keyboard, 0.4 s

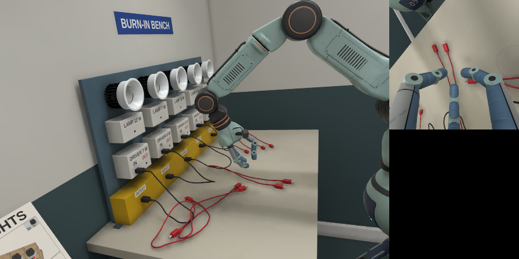R 132 382 903, 46 89 3, -89 46 0, 29, tips 0 -23 146, 20 11 146, -20 11 147. Base. Camera 1298, -3 27 96, 99 13 0

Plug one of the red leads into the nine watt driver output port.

> d40 f24 w16 k5 e26 l11 x1
